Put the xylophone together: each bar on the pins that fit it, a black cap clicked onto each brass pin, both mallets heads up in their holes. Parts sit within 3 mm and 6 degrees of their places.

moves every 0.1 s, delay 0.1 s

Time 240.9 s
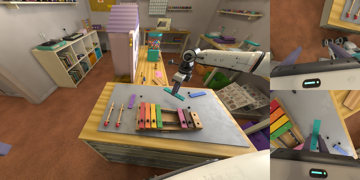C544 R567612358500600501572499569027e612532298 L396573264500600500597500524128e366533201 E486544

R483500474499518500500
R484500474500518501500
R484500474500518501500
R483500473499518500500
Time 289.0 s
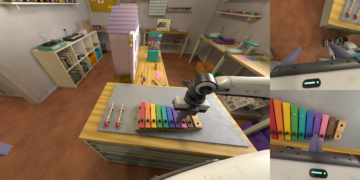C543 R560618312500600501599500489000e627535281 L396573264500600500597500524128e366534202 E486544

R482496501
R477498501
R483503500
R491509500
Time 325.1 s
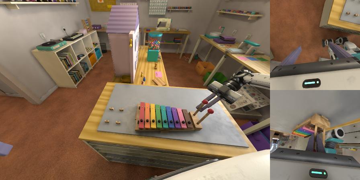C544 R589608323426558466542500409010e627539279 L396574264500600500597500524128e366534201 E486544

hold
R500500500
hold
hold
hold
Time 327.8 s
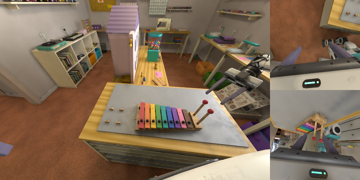C544 R605592330426558467541500409070e620533290 L396574264500600500597500524128e366534201 E486544

hold
hold
hold
hold
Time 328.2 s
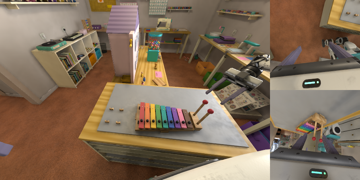C544 R605592330426558467541500409070e620533290 L396574264500600500597500524128e366534201 E486544

done
